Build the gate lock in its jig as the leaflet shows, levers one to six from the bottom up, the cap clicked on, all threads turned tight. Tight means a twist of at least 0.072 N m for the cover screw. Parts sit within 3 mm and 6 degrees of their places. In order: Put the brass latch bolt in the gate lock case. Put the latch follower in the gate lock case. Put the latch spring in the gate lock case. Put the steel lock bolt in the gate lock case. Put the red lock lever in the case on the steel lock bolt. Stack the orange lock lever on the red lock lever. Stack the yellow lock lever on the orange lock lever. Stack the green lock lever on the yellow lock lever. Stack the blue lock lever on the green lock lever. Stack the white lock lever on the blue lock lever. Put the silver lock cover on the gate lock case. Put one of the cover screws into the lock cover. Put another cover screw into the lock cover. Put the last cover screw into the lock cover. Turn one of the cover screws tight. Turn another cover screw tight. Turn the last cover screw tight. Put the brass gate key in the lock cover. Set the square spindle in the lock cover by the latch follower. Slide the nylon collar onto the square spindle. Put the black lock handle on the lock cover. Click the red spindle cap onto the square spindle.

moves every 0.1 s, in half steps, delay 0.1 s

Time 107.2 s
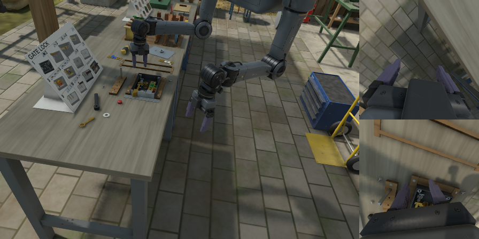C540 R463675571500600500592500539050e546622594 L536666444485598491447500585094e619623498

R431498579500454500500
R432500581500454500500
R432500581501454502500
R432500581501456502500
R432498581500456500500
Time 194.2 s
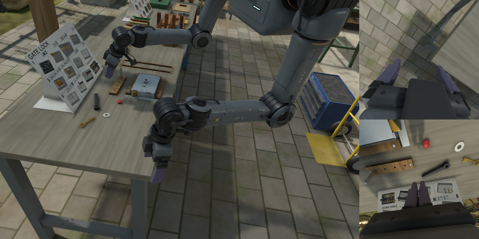C540 R434661513464593506493503400008e538611536 L495657375483598495471500596094e590614406

R524498500529440517500
R524498500530442516500
R524498500536444517500
R524496500539444517500
R524496500540446515500
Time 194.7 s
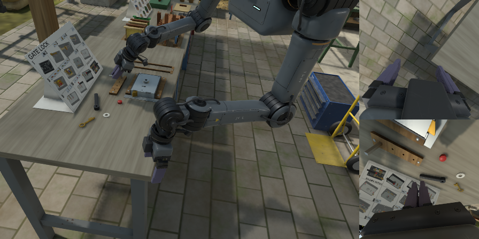C540 R441660512445583508543537417008e539601564 L495657375483598495471500596094e590614406

R526498499540448515500
R528498499543450516500
R530500501546452513500
R528500502549454513500
R527498500550454515500
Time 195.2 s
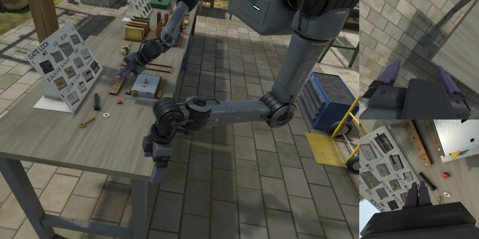C540 R448659512430571510565569467008e522583580 L495657376483598495471500596094e590614406

R528498502553456515500
R530498501556460515500
R528496499559462515500
R526496499557464514500e499536456
R524498497553470512500e547554475
